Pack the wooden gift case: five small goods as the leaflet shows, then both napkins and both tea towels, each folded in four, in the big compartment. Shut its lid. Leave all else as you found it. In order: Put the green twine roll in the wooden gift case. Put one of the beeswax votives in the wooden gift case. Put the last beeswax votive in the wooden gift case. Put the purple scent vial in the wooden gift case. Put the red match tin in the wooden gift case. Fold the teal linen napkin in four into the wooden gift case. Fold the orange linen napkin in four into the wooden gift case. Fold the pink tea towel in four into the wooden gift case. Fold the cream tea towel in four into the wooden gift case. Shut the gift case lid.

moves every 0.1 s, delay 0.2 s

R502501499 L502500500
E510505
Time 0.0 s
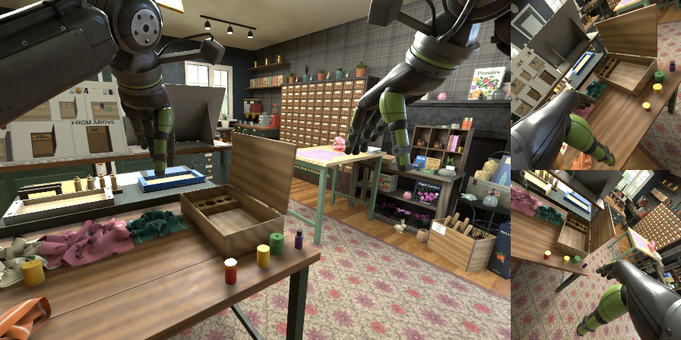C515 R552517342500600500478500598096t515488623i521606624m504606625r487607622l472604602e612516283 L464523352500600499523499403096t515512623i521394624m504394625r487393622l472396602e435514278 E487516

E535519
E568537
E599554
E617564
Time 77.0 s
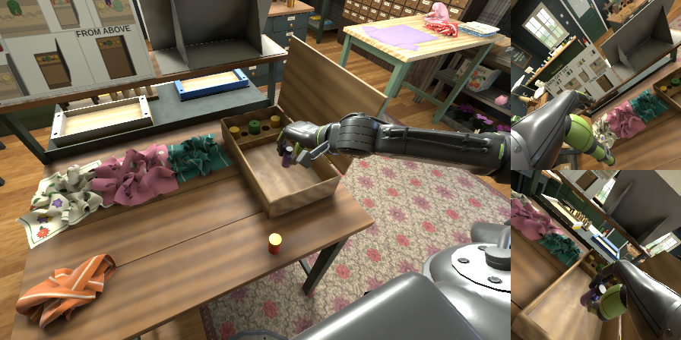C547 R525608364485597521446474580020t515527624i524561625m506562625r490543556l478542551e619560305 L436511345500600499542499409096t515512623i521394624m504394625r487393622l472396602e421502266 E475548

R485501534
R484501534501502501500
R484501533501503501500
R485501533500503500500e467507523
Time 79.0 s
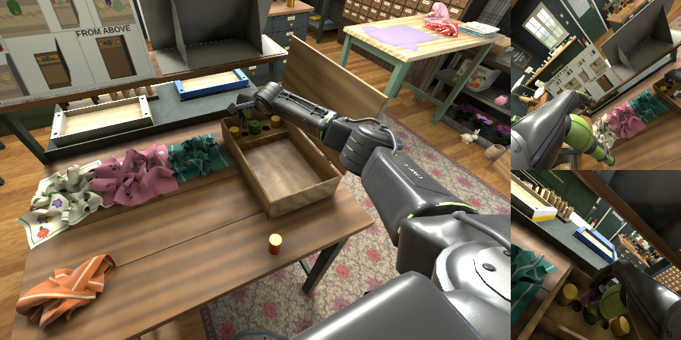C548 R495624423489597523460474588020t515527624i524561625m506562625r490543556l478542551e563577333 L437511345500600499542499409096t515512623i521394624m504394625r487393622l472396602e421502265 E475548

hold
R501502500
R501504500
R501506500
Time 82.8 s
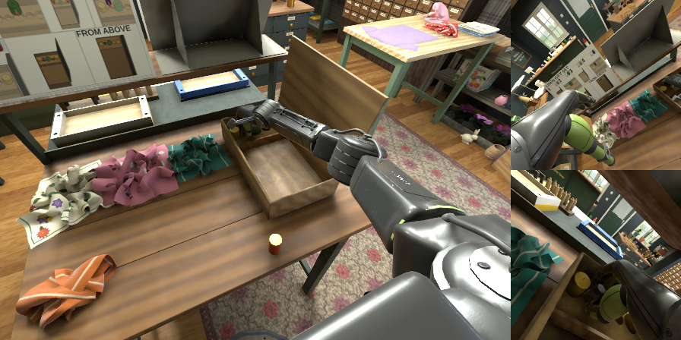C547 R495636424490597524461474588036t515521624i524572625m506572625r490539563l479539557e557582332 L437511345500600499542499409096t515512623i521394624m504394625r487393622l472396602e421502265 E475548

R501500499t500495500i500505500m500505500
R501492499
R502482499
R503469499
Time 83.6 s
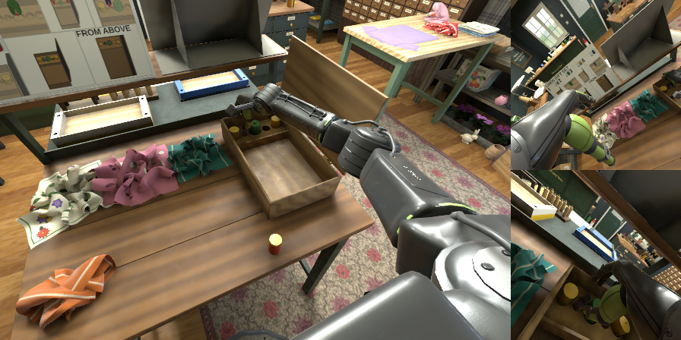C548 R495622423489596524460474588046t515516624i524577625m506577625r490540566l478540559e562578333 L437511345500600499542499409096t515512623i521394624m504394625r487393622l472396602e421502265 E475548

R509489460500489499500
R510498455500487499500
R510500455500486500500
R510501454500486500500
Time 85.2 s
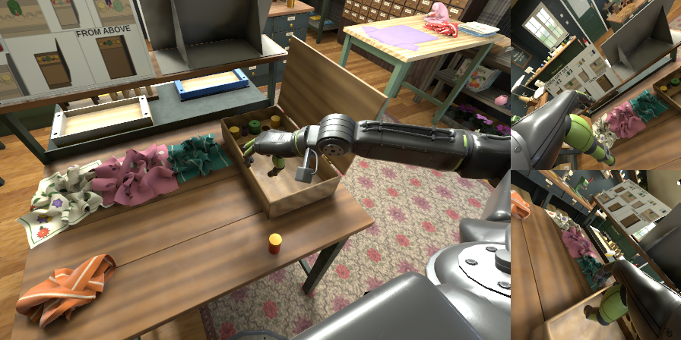C547 R509611351478596516412474539046t515516624i524577625m506577625r490540566l478540559e614564311 L437511345500600499542499409096t515512623i521394624m504394625r487393622l472396602e421502266 E475548

R510507468499483500500
R510507468499483500500
R511506468500483500500
R511506468500483500500
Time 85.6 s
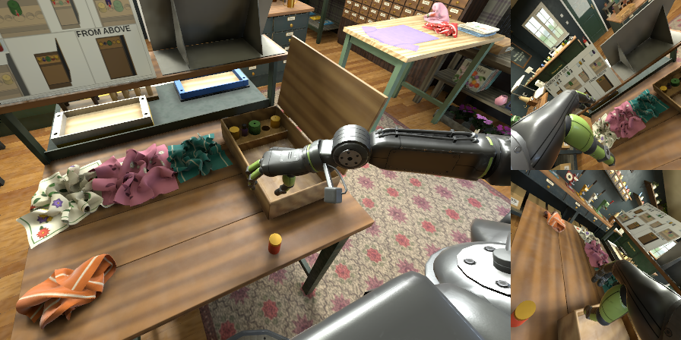C547 R512613336476596510405474517046t515516624i524577625m506577625r490540566l478540559e619560305 L437511345500600499542499409096t515512623i521394624m504394625r487393622l472396602e421502266 E475548

R510508469499483500500
R510513471499485500500
R510520474500488500500
R509523482500492500500
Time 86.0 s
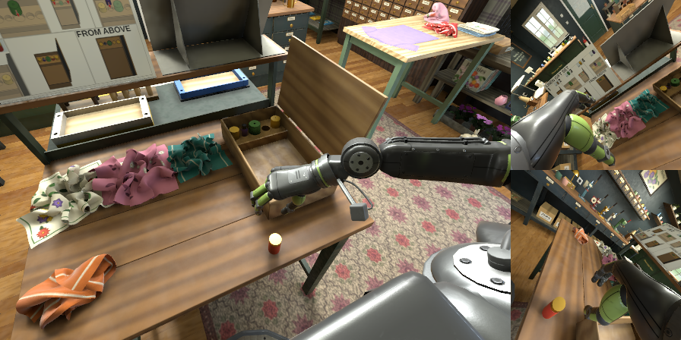C547 R515615323474596504404474493046t515516624i524577625m506577625r490540566l478540559e622557301 L437511345500600499542499409096t515512623i521394624m504394625r487393622l472396602e421502266 E475548

R507522491
R505515497
hold
hold
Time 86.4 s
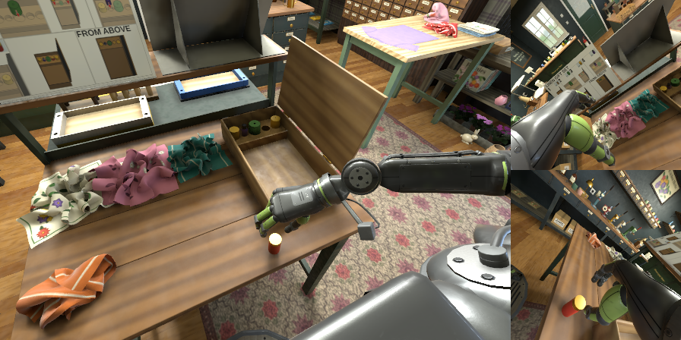C547 R518624316474597501405475484046t515516624i524577625m506577625r490540566l478540559e622558301 L437511345500600499542499409096t515512623i521394624m504394625r487393622l472396602e421502266 E475548

hold
R503505500
R504510500
R504514500
R504517500
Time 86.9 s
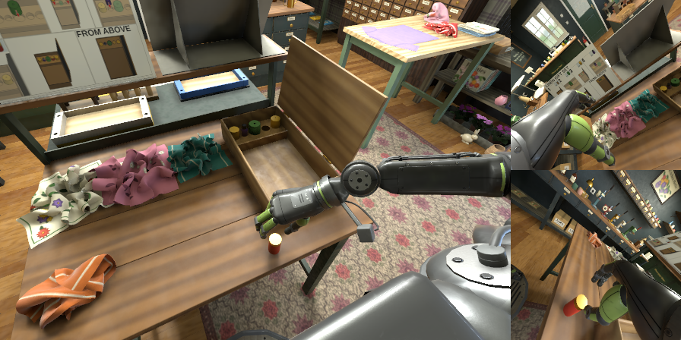C547 R518625315474597501405475484046t515516624i524577625m506577625r490540566l478540559e622559301 L437511345500600499542499409096t515512623i521394624m504394625r487393622l472396602e421502266 E475548

R504519500500500501500
R504519500
R504519500
R504519501
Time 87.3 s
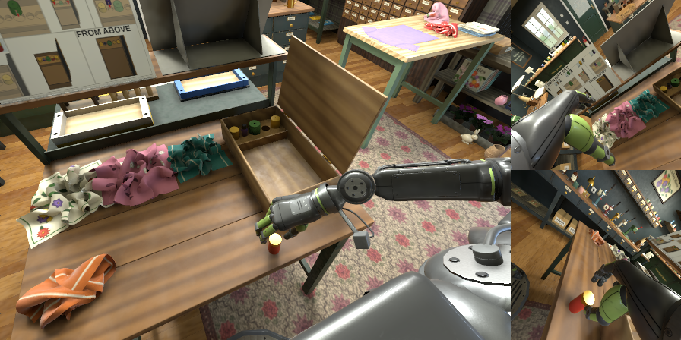C547 R518631315474596501405474485046t515516624i524577625m506577625r490540566l478540559e621562302 L437511345500600499542499409096t515512623i521394624m504394625r487393622l472396602e421502266 E475548

R504516501
R504512501
R504507501
hold
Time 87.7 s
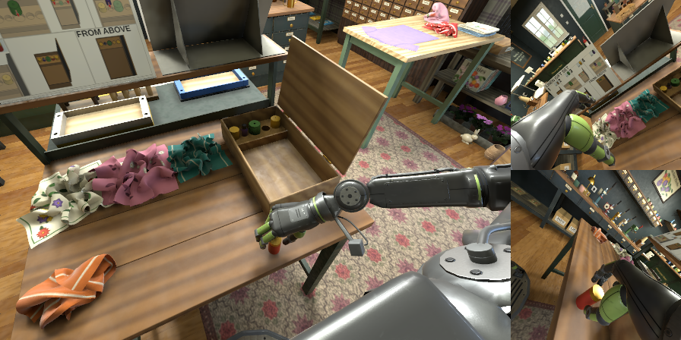C547 R518638315473596501405474485046t515516624i524577625m506577625r490540566l478540559e620565303 L437511345500600499542499409096t515512623i521394624m504394625r487393622l472396602e421502266 E475548

hold
Rt500506500i500495500m500495500
hold
Ri500495500m500495500
Rt500504500i500495500m500496500
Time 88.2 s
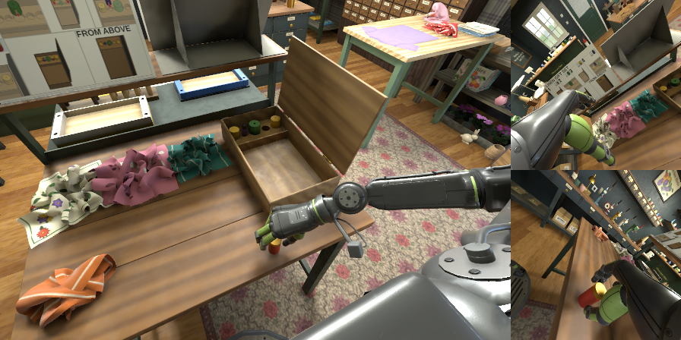C547 R518640315473596501405474485044t515517624i524576625m506576625r490540566l478540559e619566303 L437511345500600499542499409096t515512623i521394624m504394625r487393622l472396602e421502266 E475548

Rt500503500i500495500m500496500
Rt500504500i500495500m500496500
Rt500504500i500495500m500496500
Rt500499500i500495500m500495500
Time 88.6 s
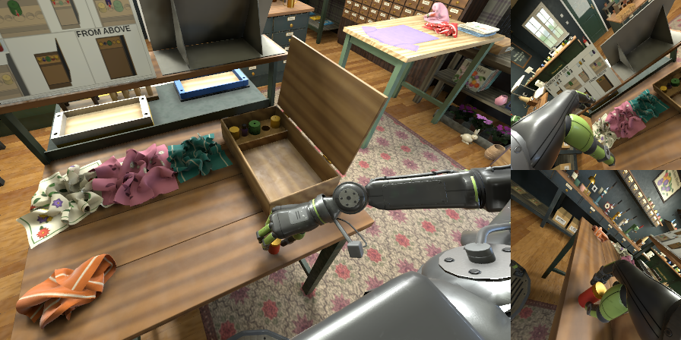C547 R518640315473596501405474485031t515523624i524569625m506570625r490540566l478540559e619566303 L437511345500600499542499409096t515512623i521394624m504394625r487393622l472396602e421502266 E475548

Rt500501500i500499500m500499500
Rt501507499i500498499m500499499r500500499l501500499
Rt501513497i499497498m500497498r500500497l501500497
Rt501514496i499494498m500495498
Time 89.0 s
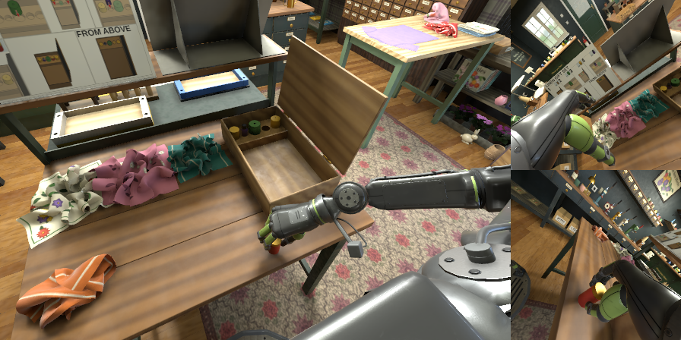C547 R518639315473596501405474485028t515523625i524565626m506566626r490540566l478540559e619566303 L437511345500600499542499409096t515512623i521394624m504394625r487393622l472396602e421502266 E475548

Rt501512497r500500497l501500497
Rt501512497i499493498m500494498r500500497
R503501500500500500500l500500498
Rr500500497l500500498
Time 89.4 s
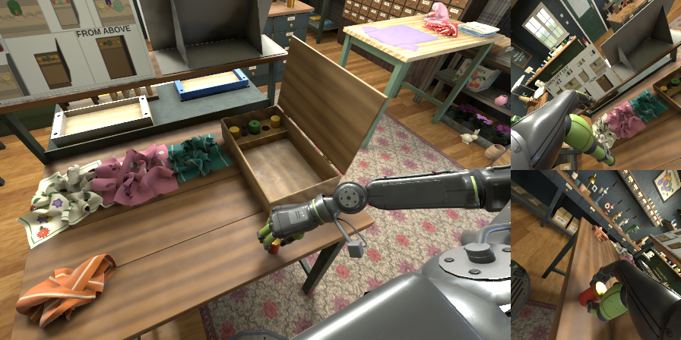C547 R518640315473596501405474485025t515526624i524566625m506567625r490540563l479540556e619566303 L437511345500600499542499409096t515512623i521394624m504394625r487393622l472396602e421502266 E475548

hold
R504500501i499494499r500501497l500501498
R504493501
R504485501
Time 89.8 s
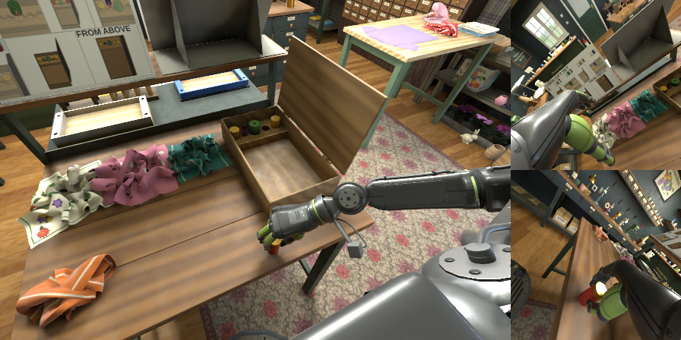C547 R518639315474596502405474485025t515526624i524565625m506567625r490540559l479540554e619566303 L437511345500600499542499409096t515512623i521394624m504394625r487393622l472396602e421502266 E475548

R503474501r500501499l500501498
R504467501
R504463501
R503463502499500501500r500501499
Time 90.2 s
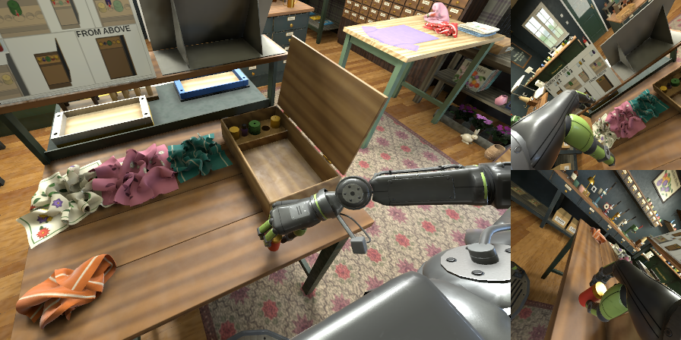C547 R518633315474596501405474485025t515526624i524565625m506567625r490541557l478541552e621562302 L437511345500600499542499409096t515512623i521394624m504394625r487393622l472396602e421502266 E475548

R503467507499503501500
R503473513499507500500
R503482521500511500500
R503491526500514501500
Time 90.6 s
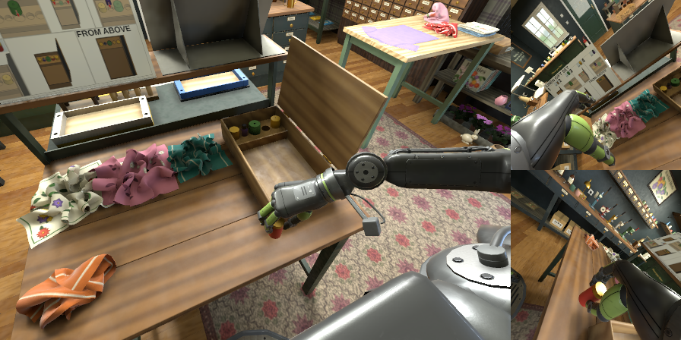C547 R518617317473596502404474487025t515526624i524565625m506567625r490542556l478542551e623556299 L437511345500600499542499409096t515512623i521394624m504394625r487393622l472396602e421502266 E475548

R503496530500516501500
R503497530500516501500
R503497530500516500500
R502497530500516500500
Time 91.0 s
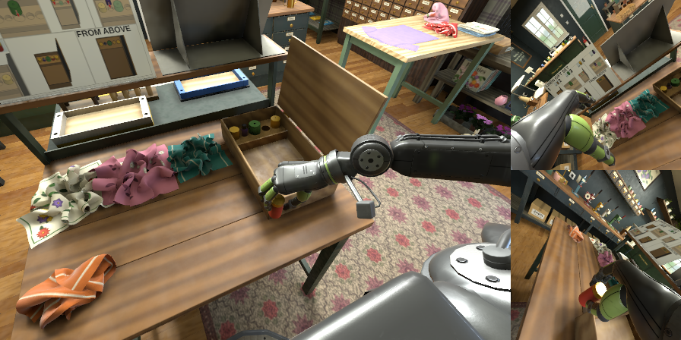C547 R518611327474596507404474506025t515526624i524565625m506567625r490542556l478542551e624554298 L437511345500600499542499409096t515512623i521394624m504394625r487393622l472396602e421502266 E475548

R502497531500517501500
R502497530500517501500
R503498530500517500500e490507514
R502498530500517500500
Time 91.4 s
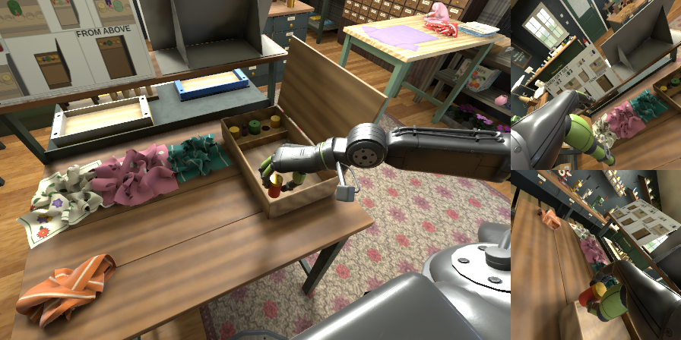C547 R518610340476596513408473529025t515526624i524565625m506567625r490542556l478542551e622556300 L437511345500600499542499409096t515512623i521394624m504394625r487393622l472396602e421502266 E475548

R501497530500516500500
R502498530500516500500
R502498533500515500500
R501499534500514500500
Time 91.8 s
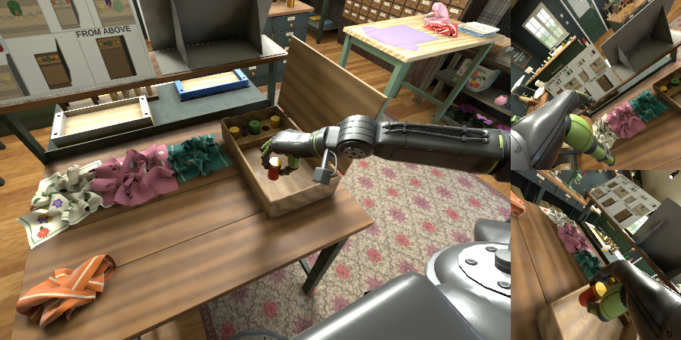C547 R518609354480596518418474550025t515526624i524565625m506567625r490542556l478542551e619559305 L437511345500600499542499409096t515512623i521394624m504394625r487393622l472396602e421503266 E475548

R500499536500511500500
R500500537500508501500
R500501538500507500500
R500502538500507500500
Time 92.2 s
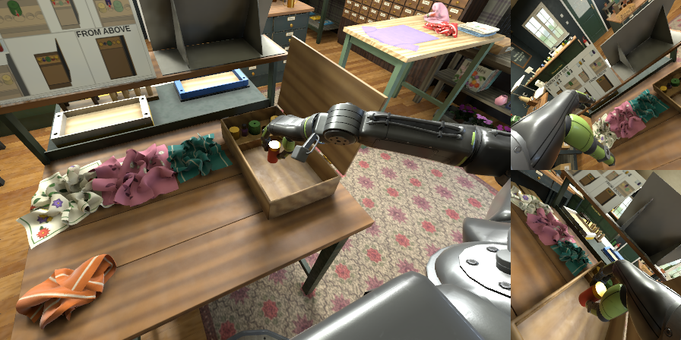C547 R518608369484597521430474566025t515526624i524565625m506567625r490542556l478542551e614563310 L437511345500600499542499409096t515512623i521394624m504394625r487393622l472396602e421503266 E475548

R500501537501507500500
R501501537501507500500
R501501537501507500500e476505518
R501501538500507500500e474503519
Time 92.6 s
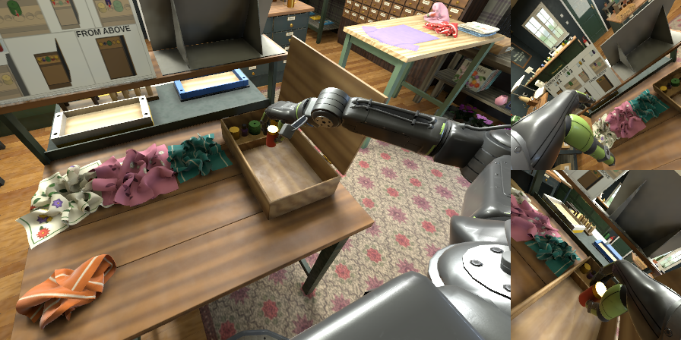C547 R517608385486597522437474573025t515526624i524565625m506567625r490542556l478542551e607567317 L437511345500600499542499409096t515512623i521394624m504394625r487393622l472396602e421502265 E475548

R500501538500507500500e473502518
R500502538501507500500
R500501538501507500500
R500501538501507500500
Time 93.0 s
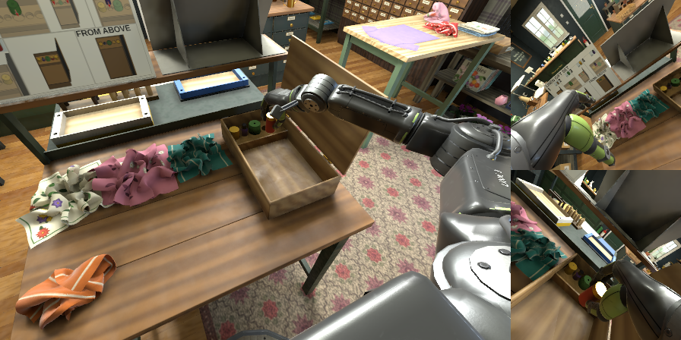C547 R517608402489597523445475579025t515526624i524565625m506567625r490542556l478542551e597569323 L437511345500600499542499409096t515512623i521394624m504394625r487393622l472396602e421502265 E475548

R500501537500507500500
R501502537501507500500
R501509535501507500500
R500517532501506500500
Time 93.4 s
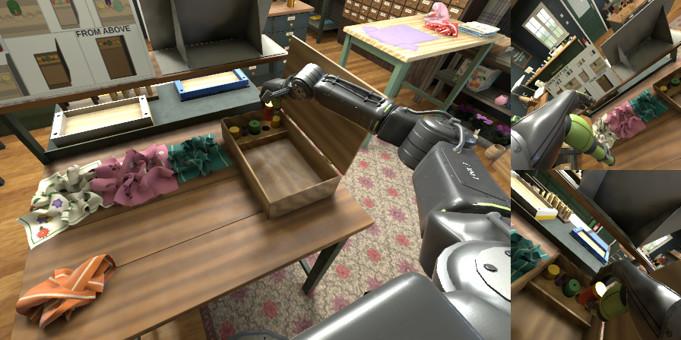C547 R517609418491597524453475585025t515526624i524565625m506567625r490542556l478542551e585570329 L437511345500600499542499409096t515512623i521394624m504394625r487393622l472396602e421502265 E475548

R499527522501504500500
R500533512
R501531506
R501523503
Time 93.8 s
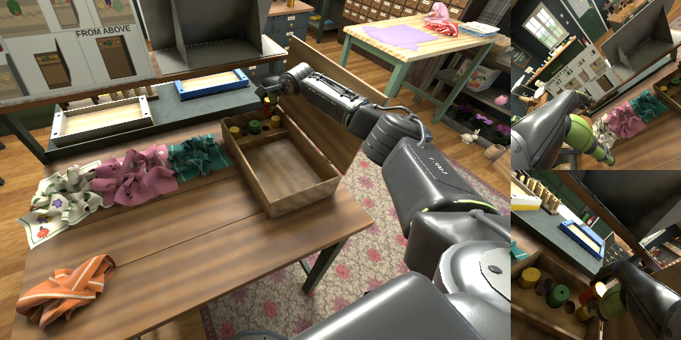C548 R516615431494597525460475588025t515526624i524565625m506567625r490542556l478542551e571572333 L437511345500600499542499409096t515512623i521394624m504394625r487393622l472396602e421502265 E475548

R501512501
hold
hold
R502501500
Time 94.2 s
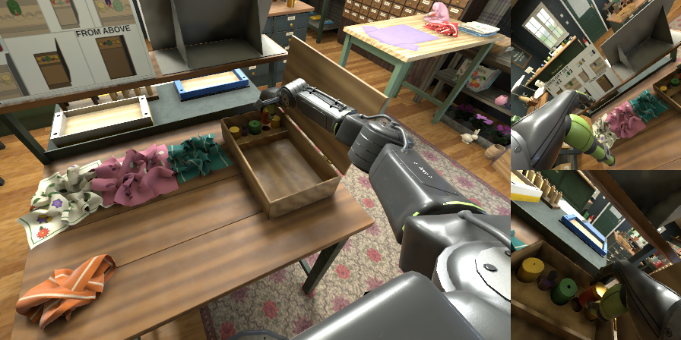C548 R516625433494596526461474588025t515526624i524565625m506567625r490542556l478542551e567575333 L437511345500600499542499409096t515512623i521394624m504394625r487393622l472396602e421502265 E475548

R501503500
R501506499
R501507498
R501506498
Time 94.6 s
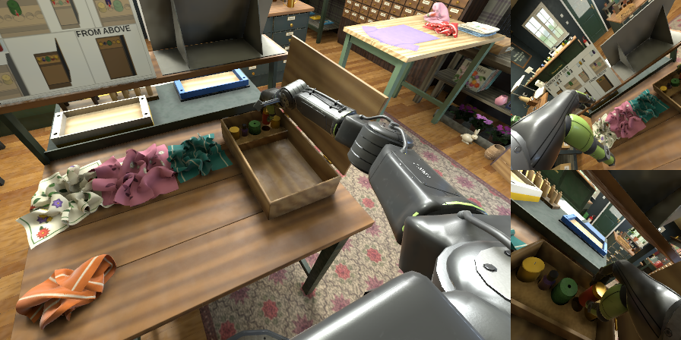C547 R516626433494596526461474588025t515526624i524565625m506567625r490542556l478542551e567576333 L437511345500600499542499409096t515512623i521394624m504394625r487393622l472396602e421502265 E475548

R500505498
R500506498
R501507499
R501507499
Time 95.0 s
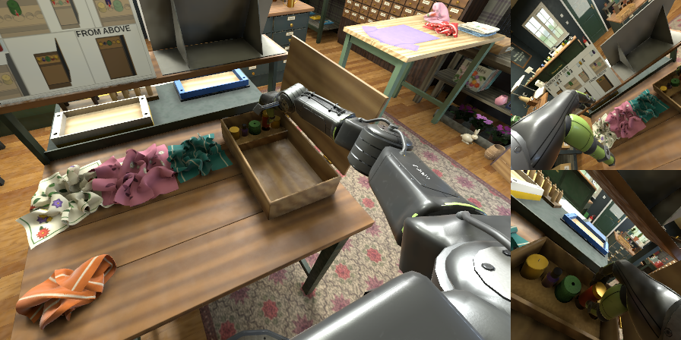C548 R515628432494596526461474588025t515526624i524565625m506567625r490542556l478542551e567577333 L437511345500600499542499409096t515512623i521394624m504394625r487393622l472396602e421502265 E475548

R501506499
R501506500
R501507500
R501507500
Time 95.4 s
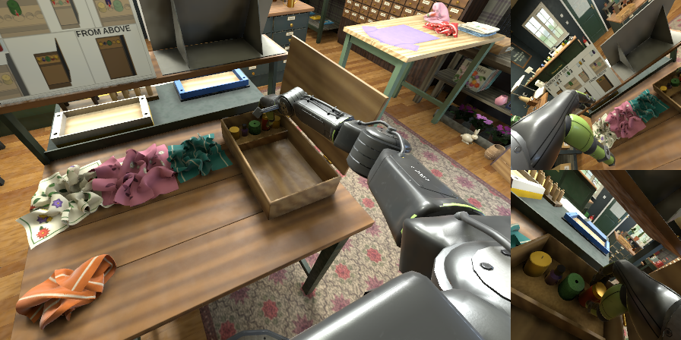C548 R515631431494596526461474588025t515526624i524565625m506567625r490542556l478542551e566578332 L437511345500600499542499409096t515512623i521394624m504394625r487393622l472396602e421502265 E475548

R501506500
R501507500
R502500500
R502500500
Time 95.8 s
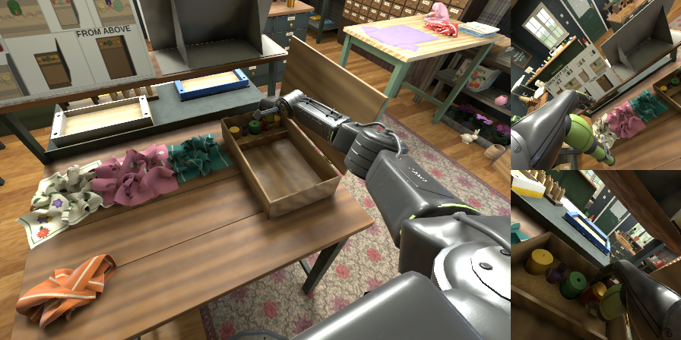C547 R515632431494596526461474588025t515526624i524565625m506567625r490542556l478542551e565579332 L437511345500600499542499409096t515512623i521394624m504394625r487393622l472396602e421502265 E475548

hold
hold
hold
hold
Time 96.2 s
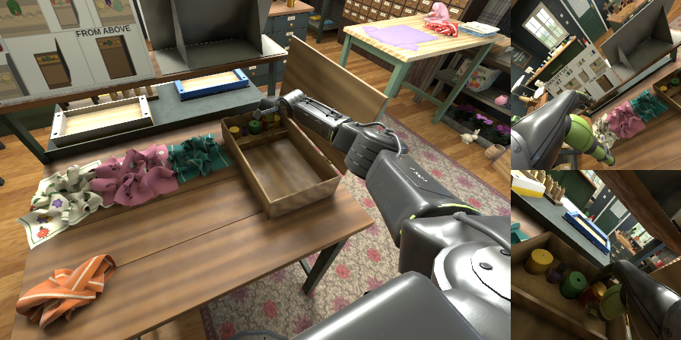C548 R515632431494596526461474588025t515526624i524566625m506567625r490542556l478542551e565579332 L437511345500600499542499409096t515512623i521394624m504394625r487393622l472396602e421502265 E475548

hold
R502500501
R502500503
R502500504500500500500
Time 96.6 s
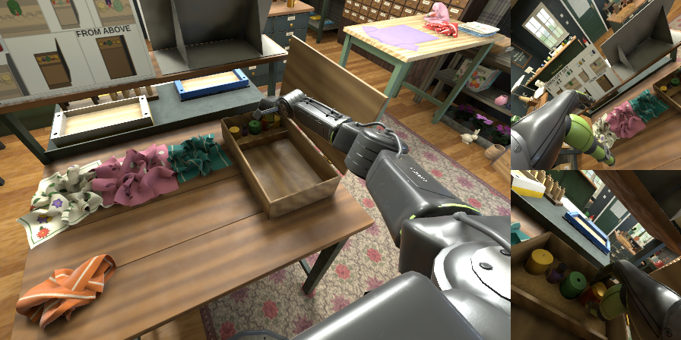C547 R515632431494596526461474588025t515526624i524566625m506567625r490542556l478542551e566579332 L437511345500600499542499409096t515512623i521394624m504394625r487393622l472396602e421502265 E475548

R502501503
R502502502
R502504501
R501505500
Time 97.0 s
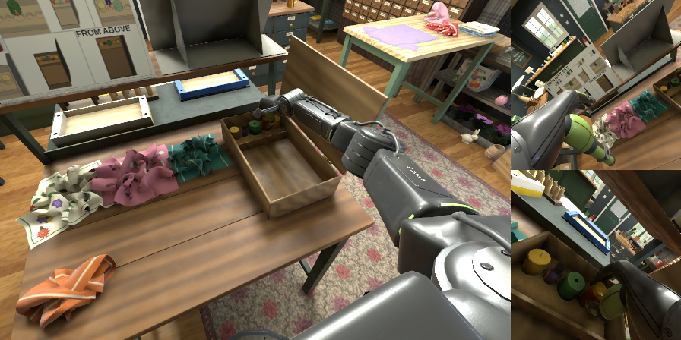C548 R516632432494596526461474588025t515526624i524565625m506567625r490542556l478542551e564578332 L437511345500600499542499409096t515512623i521394624m504394625r487393622l472396602e421502265 E475548

R501506500
R501506500
R502505500
R502505500
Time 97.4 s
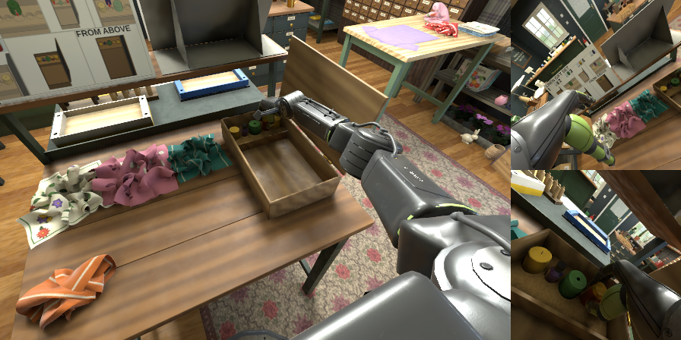C548 R516634432494596526461474588025t515526624i524565625m506567625r490542556l478542551e563579332 L437511345500600499542499409096t515512623i521394624m504394625r487393622l472396602e421502265 E475548

R501505501
R501505501
R501504501
R502504500
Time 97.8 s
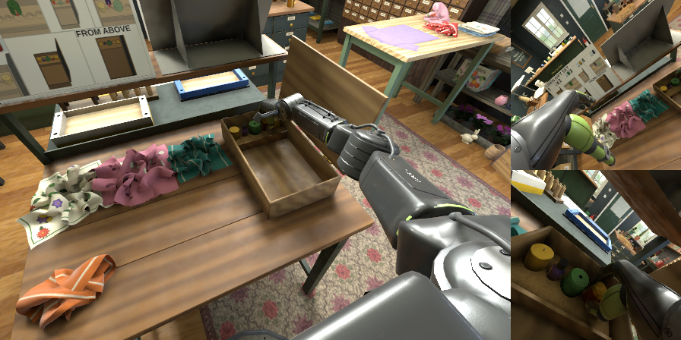C548 R516636432494596526461474588025t515526624i524565625m506567625r490542556l478542551e562580332 L437511345500600499542499409096t515512623i521394624m504394625r487393622l472396602e421502265 E475548

R501503500
hold
hold
hold
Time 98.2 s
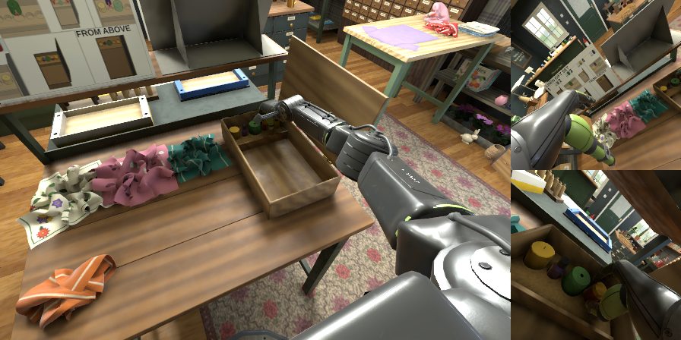C548 R516637432494596526461474588025t515526624i524565625m506567625r490542556l478542551e561580332 L437511345500600499542499409096t515512623i521394624m504394625r487393622l472396602e421502265 E475548

Rt501506499i499496499m500497499r500501500
Rt500501500i500499500m500499500r500501500
Rt500498500i500502500m500502500r500499500
Rt500497500i500504500m500504500r500499500
Rt500494500i500509500m500507500r500499502l500499501
Rt500495500i500507500m500505500r500500504l500499504
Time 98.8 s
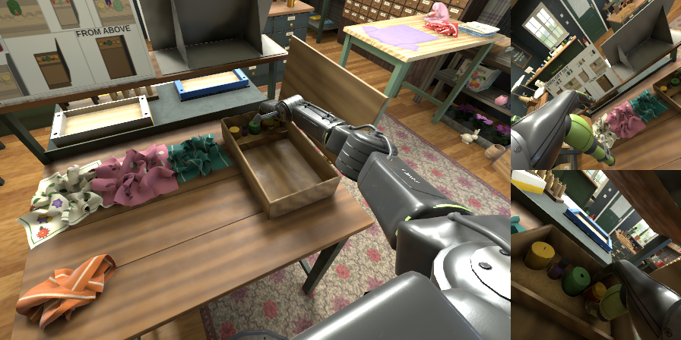C548 R516637432494596526461474588028t515525624i524566626m506568625r490542556l478542551e561580332 L437511345500600499542499409096t515512623i521394624m504394625r487393622l472396602e421502265 E475548

Rt500497500r500499503l500499503
Rr500499506l501499505
hold
Rr500500504l500501503
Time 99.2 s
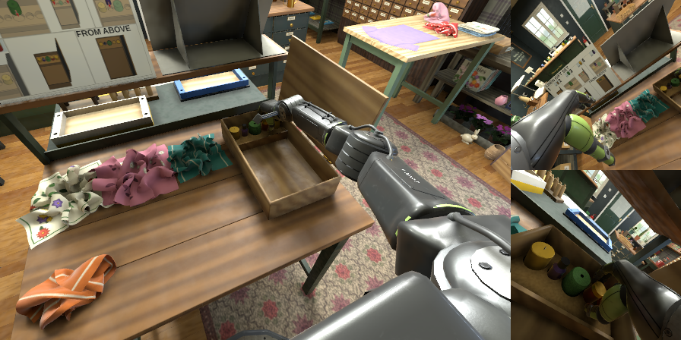C547 R516637432494596526461474588040t515520624i524574626m506574625r490541559l478540554e561580332 L437511345500600499542499409096t515512623i521394624m504394625r487393622l472396602e421502265 E475548

Rl500500502
Rr500500502l500499502
Rl501499502
R502497500t501500500
R502489500
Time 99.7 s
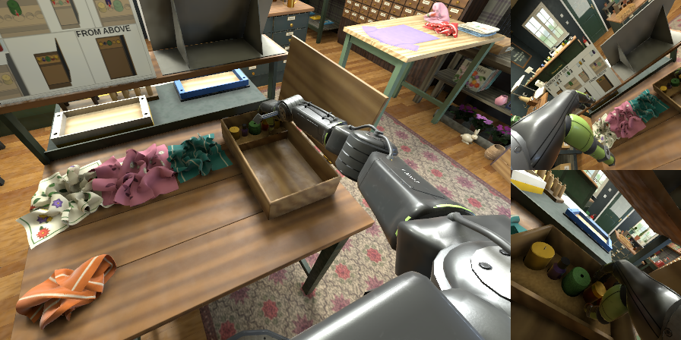C547 R516637432494596526461474588040t515520624i524574625m506574625r491540565l478539559e561580332 L437511345500600499542499409096t515512623i521394624m504394625r487393622l472396602e421502265 E475548

R501478499
R501466499
R501459496
R501458490
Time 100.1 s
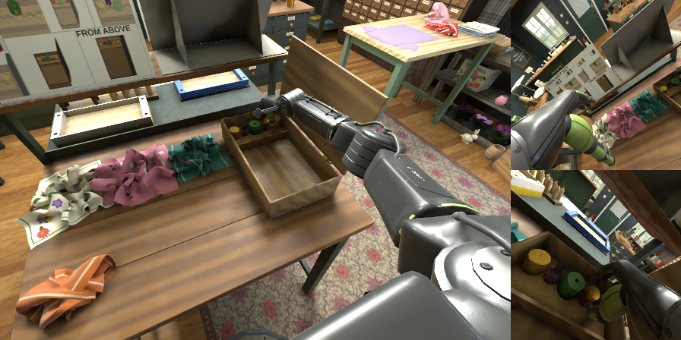C548 R515630432494596526461474588040t515519624i524574625m506574625r491540566l479539560e564578332 L437511345500600499542499409096t515512623i521394624m504394625r487393622l472396602e421502265 E475548

R500462483499500500500
R499467475497499501500e521486499
R498472469496499502500e521486498
R498475465496499501500
